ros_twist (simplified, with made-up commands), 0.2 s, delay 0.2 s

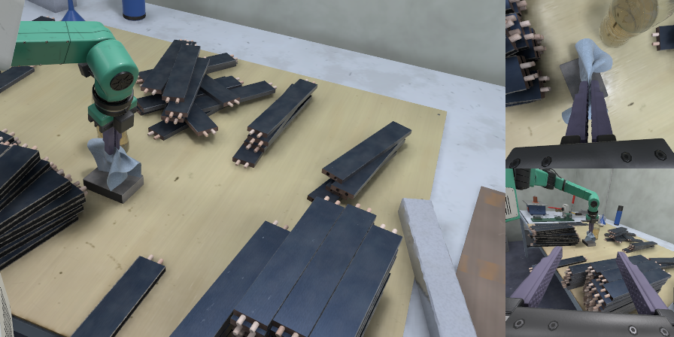R 411 -102 292, -16 98 -7, 99 17 4, 80. L 324 585 107, -1 35 -94, 90 42 14, 3. Camera 183 -310 755, 36 70 -61, 91 -40 8

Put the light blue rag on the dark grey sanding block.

right_twist: {linear: {x: 0.000, y: 0.000, z: 0.000}, angular: {x: 0.00, y: 0.00, z: 0.00}}
right_gripper: {position: 0.080}
left_twist: {linear: {x: 0.002, y: 0.002, z: -0.090}, angular: {x: 0.00, y: 0.00, z: 0.00}}
left_gripper: {position: 0.006}
